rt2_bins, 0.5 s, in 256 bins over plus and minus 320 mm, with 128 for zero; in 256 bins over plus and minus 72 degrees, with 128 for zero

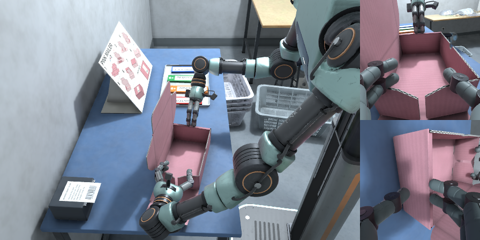R 435 -124 79, 5 71 -70, 6 70 71, 26, tips 0 -23 145, 12 20 146, -12 21 147. L 453 129 86, -7 -98 -17, -99 9 -11, 62, tips 0 42 146, 12 -38 147, -12 -37 147. Base. Camera 312 783 877, 14 -75 -65, -99 -17 -2

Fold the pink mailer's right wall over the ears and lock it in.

0 128 127 123 128 128 128 218 128 128 128 128 128 128 128 128 128 128 128 128 128 128 128 124 128 128 128 128 128 128 128 128 128 128 128 128
